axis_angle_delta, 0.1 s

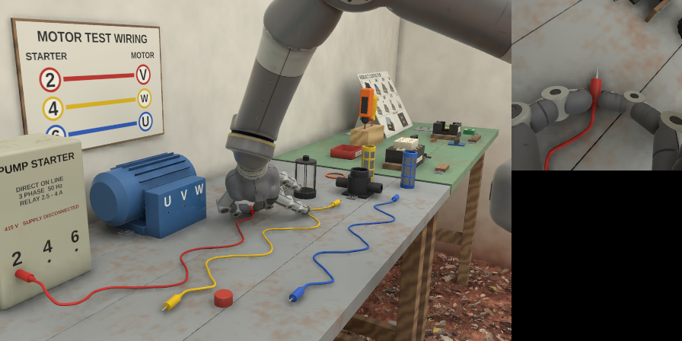R 689 -6 13, 43 -52 -73, -63 -76 16, 6, tips 0 -17 157, 30 116 164, 0 12 159, -30 116 164. Base. Camera 21 794 372, 62 -75 -25, -77 -64 1

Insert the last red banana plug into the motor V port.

position: 0.0 0.0 1.4; gripper: 0.0; thumb: 0.0 0.5 -0.2; index: 0.0 -0.4 0.3; middle: 0.0 -0.9 -0.4; ring: 0.0 0.1 -0.1
